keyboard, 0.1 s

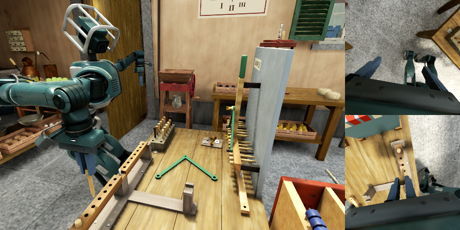R -240 326 412, 0 100 1, -96 0 26, 14. L -246 277 1380, 0 100 0, 23 0 -97, 110. Base. Camera 571, 0 37 93, 100 1 0

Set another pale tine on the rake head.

R> a2 f7 s8 x14
